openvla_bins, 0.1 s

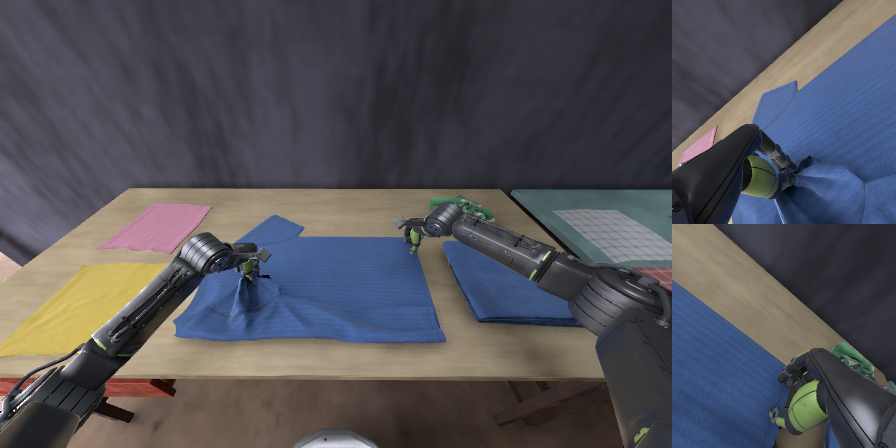R 246 71 743, -1 77 64, -1 -64 77, 33, tips 15 23 124, 21 71 126, 4 71 125, -12 72 121, -27 74 109. L -235 140 641, 0 77 64, 0 64 -77, 0, tips 14 -36 125, 22 -50 126, 7 -51 126, -12 -47 122, -28 -49 109. Base. Head 0 40. Camera 1369, 0 -76 -64

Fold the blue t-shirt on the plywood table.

128 128 128 128 128 128 89 128 128 128 128 128 128 128 128 128 128 128 128 128 128 128 127 130 132 128 128 128 0 128 128 128 128 128 128 128 128 128 128 128 128 128 128 128 128 128 128 128 128
